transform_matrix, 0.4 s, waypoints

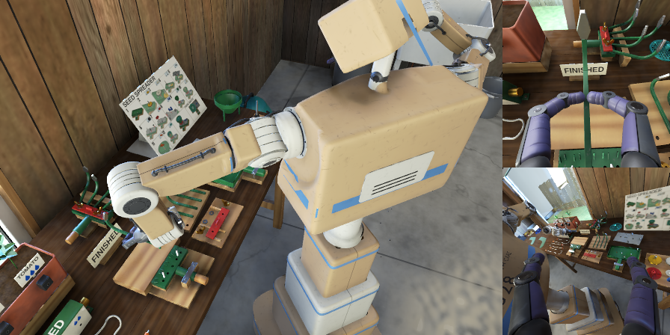R 343 -119 1351, 7 91 -41, 86 -26 -44, 126, tips 0 -74 146, 0 74 147. L 242 639 979, 54 51 -66, 70 -72 2, 2, tips 0 9 130, 0 -9 131. Base. Camera -544 550 1955, 65 -27 -71, -39 -92 -1
right matrix: 0.504 0.861 0.069 0.343 0.320 -0.261 0.911 -0.119 0.802 -0.437 -0.407 1.351; gripper: 0.126; thumb: 0.000 -0.074 0.146; index: 0.000 0.074 0.147
left matrix: 0.468 0.697 0.544 0.242 0.470 -0.717 0.514 0.639 0.748 0.015 -0.663 0.979; gripper: 0.002; thumb: 0.000 0.009 0.130; index: 0.000 -0.009 0.131
base: 0.000 0.000 0.000

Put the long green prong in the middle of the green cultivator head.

right matrix: 0.500 0.863 0.073 0.333 0.314 -0.259 0.913 -0.130 0.807 -0.434 -0.401 1.352
left matrix: 0.464 0.697 0.548 0.234 0.465 -0.717 0.519 0.631 0.754 0.014 -0.657 0.986; gripper: 0.000; thumb: 0.000 -0.008 0.117; index: 0.000 0.017 0.110
base: -0.030 -0.029 -0.002
